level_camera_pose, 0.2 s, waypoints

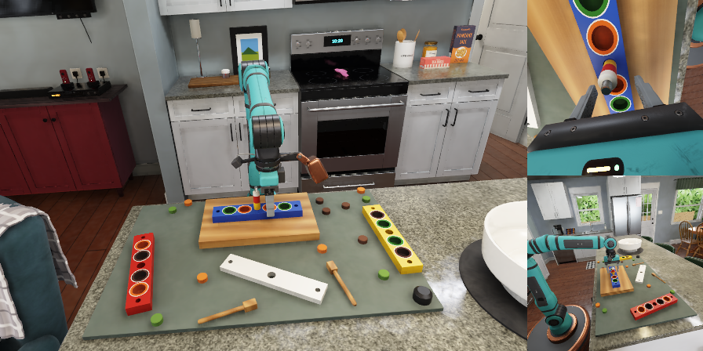R -11 539 810, 0 100 0, -5 0 100, 67. Base. Camera 610, -3 48 88, 100 5 0
R497635452500600500495500600067 B500500500

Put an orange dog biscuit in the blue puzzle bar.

R502626447500600500495500600067
